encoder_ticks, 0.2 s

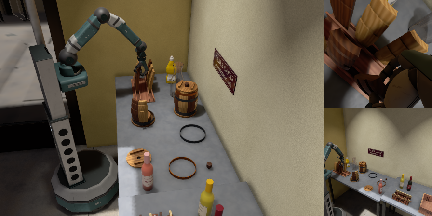R joints 5 41 100 39 16, 535 -17 168, -56 22 -80, 74 -29 -60, 12, tips 17 26 106, 18 61 107, 6 45 68. Torso joints 781. Base. Camera -247 -1673 1169, 42 70 -58, 86 -51 1
2104,2510,3187,2496,2234,12,17,26,106,18,61,107,6,45,68,781,0,0,2048

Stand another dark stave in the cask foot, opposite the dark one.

2108,2478,3190,2525,2242,0,18,30,104,19,57,106,6,45,66,781,0,0,2048
